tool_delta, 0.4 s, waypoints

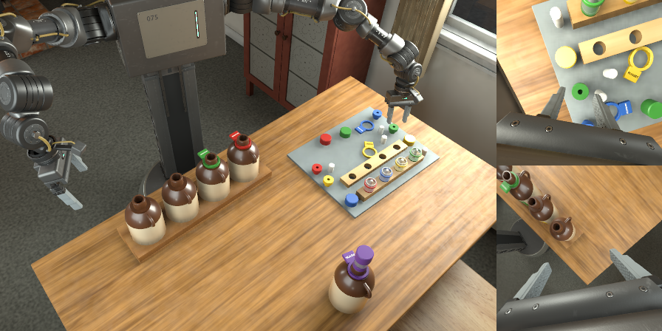R -418 844 657, 25 97 4, 14 0 -99, 110. L 581 1158 1227, 2 98 -21, -99 0 -12, 52. Base. Camera 1234, 0 76 65, 100 0 0

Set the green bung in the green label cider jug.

R500500500 L495503532500500501500 B500500500
